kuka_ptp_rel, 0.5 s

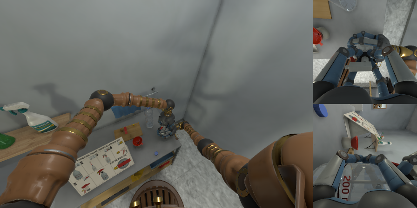R joints 34 30 -54 34 113 -99 -80, 578 -96 132, -16 99 1, 69 10 71, 4, tips 0 -18 174, 5 -4 173, -5 6 173, -20 2 171. L joints 1 78 -111 83 80 -69 -120, 589 -162 216, 0 2 -100, 89 -45 -1, 25, tips 0 23 177, 22 0 177, 0 -22 177, -23 0 177. Torso joints 574. Base. Camera 118 -14 1038, 67 -9 -74, -14 -99 0

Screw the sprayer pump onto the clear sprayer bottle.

R: PTP_REL {A1 -0.24, A2 0.12, A3 0.05, A4 -0.40, A5 0.11, A6 -0.03, A7 -0.25}
R: GRIP(0.0)
L: PTP_REL {A1 -0.38, A2 0.59, A3 -0.87, A4 -0.03, A5 0.52, A6 0.69, A7 -19.59}
L: GRIP(10.4)
